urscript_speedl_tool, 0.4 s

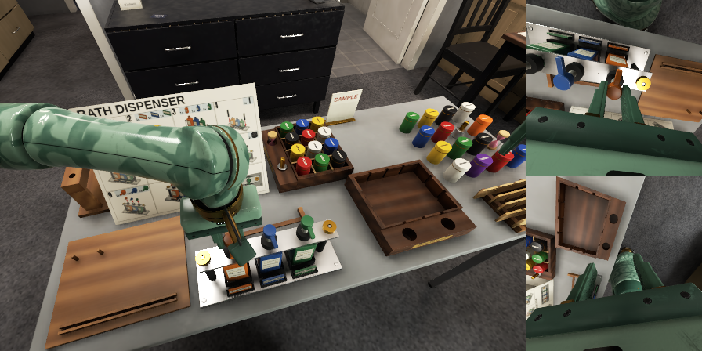R 423 282 264, -1 100 1, 71 1 -71, 59. L -60 413 189, 1 100 0, -98 1 -22, 22. Base. Head 0 51. Camera 592, 0 78 63, 100 0 0

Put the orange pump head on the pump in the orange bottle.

speedl(in_tool([0.000, 0.000, 0.000, 0.00, 0.00, 0.00]), a=5) # right
rq_move(118) # right
speedl(in_tool([-0.001, -0.001, 0.000, 0.00, 0.00, 0.00]), a=5) # left
rq_move(163) # left
set_base([0.000, 0.000, 0.000])
set_head([0.00, 0.00])
